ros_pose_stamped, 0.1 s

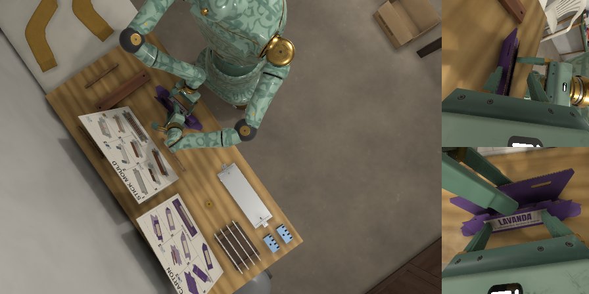R 452 6 39, 60 -6 -80, -9 -100 1, 104. L 495 3 80, -48 -59 -65, -83 6 56, 53. Base. Camera 559 317 1528, -5 -3 -100, -62 78 1
right_pose: {position: {x: 0.4517, y: 0.0061, z: 0.0391}, orientation: {x: 0.947, y: -0.040, z: 0.319, w: 0.019}}
right_gripper: {position: 0.1039}
left_pose: {position: {x: 0.4951, y: 0.0034, z: 0.0798}, orientation: {x: 0.684, y: -0.598, z: 0.011, w: 0.418}}
left_gripper: {position: 0.0526}
base: {forward: 0.0000, left: 0.0000, turn_left: 0.000}

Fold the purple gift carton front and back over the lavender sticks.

right_pose: {position: {x: 0.4517, y: 0.0062, z: 0.0388}, orientation: {x: 0.950, y: -0.040, z: 0.309, w: 0.018}}
left_pose: {position: {x: 0.4864, y: 0.0038, z: 0.0802}, orientation: {x: 0.684, y: -0.598, z: 0.011, w: 0.418}}
left_gripper: {position: 0.0525}
base: {forward: 0.0001, left: -0.0002, turn_left: 0.000}
